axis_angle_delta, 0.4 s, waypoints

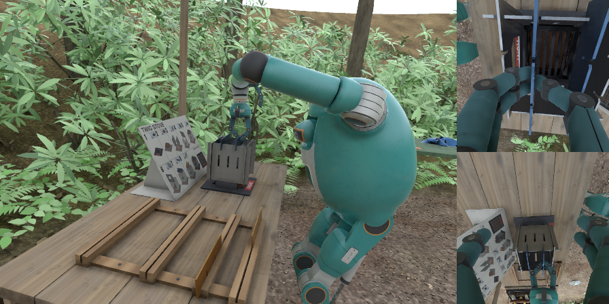R 384 -376 341, 4 20 -98, -99 17 0, 110, tips 0 -64 146, 12 64 147, -12 63 147. L 403 -87 215, -8 2 -100, 98 -17 -8, 0, tips 0 8 144, 12 -6 146, -12 -6 146. Base. Camera 374 1049 448, 6 -96 -25, -99 -8 6

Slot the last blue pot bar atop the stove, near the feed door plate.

right position: 0.0 0.0 0.0; rotation: -0.92 -0.40 0.02 0.7; gripper: 11.0; thumb: 0.0 0.0 0.0; index: 0.0 0.0 0.0; middle: 0.0 0.0 0.0
left position: 0.0 0.0 -0.5; rotation: -0.59 -0.72 0.37 0.4; thumb: 0.0 0.1 0.0; index: 0.0 0.0 0.0; middle: 0.0 0.0 0.0
